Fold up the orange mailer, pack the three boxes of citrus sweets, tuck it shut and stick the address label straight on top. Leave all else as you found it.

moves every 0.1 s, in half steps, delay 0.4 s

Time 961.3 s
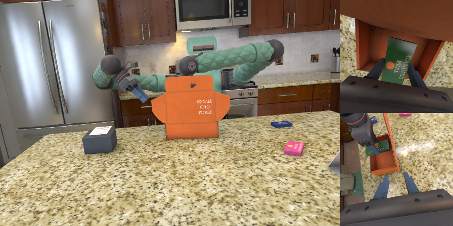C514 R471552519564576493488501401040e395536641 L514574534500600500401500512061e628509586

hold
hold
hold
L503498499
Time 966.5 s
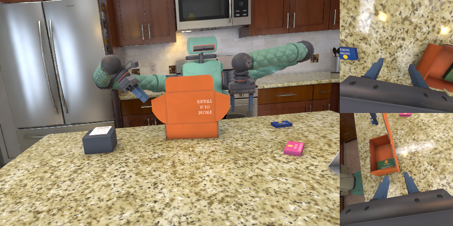C514 R471551519564576493488501401040e395536641 L583574523499600500400499491068e684513602

L532502425498408499500e448508470
L532502425498408499503e445512467
L532506425497408501500e442514465
L532506425497408501500e437518462
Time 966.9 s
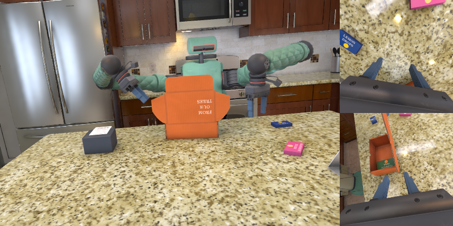C514 R471552519564576494488502401040e395536641 L593576506500600501428500431073e679513599

L533506423498406499500e429522462
L532504425500406500503e424528458
L532506425500408500500e419534459
L532508425498408499500
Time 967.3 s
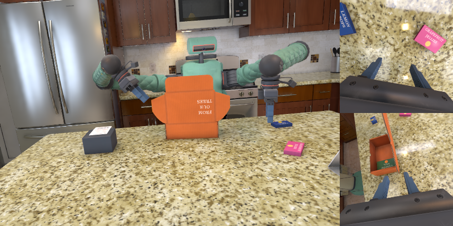C514 R471551519564576493488501401040e395536641 L599577490500600500487500401076e670513595

L529528433498418499500
L524542444497428501500
L515534467498456499500
L507512490
